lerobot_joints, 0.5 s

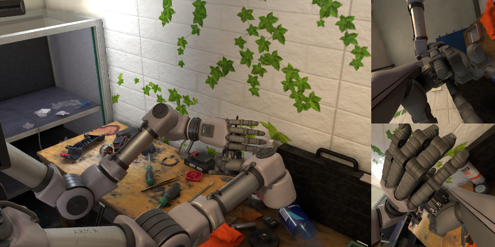R joints 52 -14 49 66 -85 23, 606 115 907, -60 79 -9, 78 56 -28, 0, tips 28 58 105, 26 108 122, 5 32 96, -11 54 122, -40 102 103. L joints 33 -2 93 65 -61 -115, 705 77 959, 92 -31 -24, 23 92 -32, 96, tips -2 10 121, 26 -105 125, 5 -106 125, -16 -102 122, -40 -102 103. Torso joints 328. Base. Camera 98 -654 1462, 44 79 -43, 86 -50 -3
{"right_j1.pos": 51.8, "right_j2.pos": -13.8, "right_j3.pos": 48.8, "right_j4.pos": 66.0, "right_j5.pos": -84.7, "right_j6.pos": 23.4, "right_grip.pos": 0, "right_thumb_x.pos": 28.3, "right_thumb_y.pos": 57.5, "right_thumb_z.pos": 105.5, "right_index_x.pos": 26.2, "right_index_y.pos": 107.8, "right_index_z.pos": 121.7, "right_middle_x.pos": 5.0, "right_middle_y.pos": 31.9, "right_middle_z.pos": 96.5, "right_ring_x.pos": -11.4, "right_ring_y.pos": 54.4, "right_ring_z.pos": 121.8, "right_little_x.pos": -39.8, "right_little_y.pos": 102.2, "right_little_z.pos": 103.1, "left_j1.pos": 32.9, "left_j2.pos": -1.6, "left_j3.pos": 92.5, "left_j4.pos": 65.3, "left_j5.pos": -60.8, "left_j6.pos": -115.0, "left_grip.pos": 100, "left_thumb_x.pos": -1.5, "left_thumb_y.pos": 9.7, "left_thumb_z.pos": 121.2, "left_index_x.pos": 25.9, "left_index_y.pos": -105.2, "left_index_z.pos": 124.5, "left_middle_x.pos": 5.0, "left_middle_y.pos": -106.1, "left_middle_z.pos": 125.3, "left_ring_x.pos": -15.7, "left_ring_y.pos": -101.9, "left_ring_z.pos": 121.9, "left_little_x.pos": -39.7, "left_little_y.pos": -101.8, "left_little_z.pos": 103.1, "t1.pos": 328.4, "forward.pos": 0.0, "left.pos": 0.0, "turn_left.pos": 0.0}

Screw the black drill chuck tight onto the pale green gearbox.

{"right_j1.pos": 51.9, "right_j2.pos": -13.9, "right_j3.pos": 49.0, "right_j4.pos": 65.6, "right_j5.pos": -84.6, "right_j6.pos": 23.3, "right_grip.pos": 0, "right_thumb_x.pos": 28.0, "right_thumb_y.pos": 66.8, "right_thumb_z.pos": 98.2, "right_index_x.pos": 26.1, "right_index_y.pos": 107.8, "right_index_z.pos": 121.7, "right_middle_x.pos": 5.0, "right_middle_y.pos": 29.2, "right_middle_z.pos": 93.4, "right_ring_x.pos": -11.4, "right_ring_y.pos": 54.3, "right_ring_z.pos": 121.8, "right_little_x.pos": -39.7, "right_little_y.pos": 101.7, "right_little_z.pos": 103.7, "left_j1.pos": 31.1, "left_j2.pos": -6.5, "left_j3.pos": 96.6, "left_j4.pos": 49.5, "left_j5.pos": -58.9, "left_j6.pos": -108.3, "left_grip.pos": 100, "left_thumb_x.pos": -1.4, "left_thumb_y.pos": 10.4, "left_thumb_z.pos": 121.2, "left_index_x.pos": 25.9, "left_index_y.pos": -107.0, "left_index_z.pos": 123.6, "left_middle_x.pos": 5.0, "left_middle_y.pos": -105.9, "left_middle_z.pos": 125.5, "left_ring_x.pos": -16.6, "left_ring_y.pos": -106.2, "left_ring_z.pos": 121.8, "left_little_x.pos": -39.4, "left_little_y.pos": -101.9, "left_little_z.pos": 103.0, "t1.pos": 328.6, "forward.pos": 0.0, "left.pos": 0.0, "turn_left.pos": 0.0}
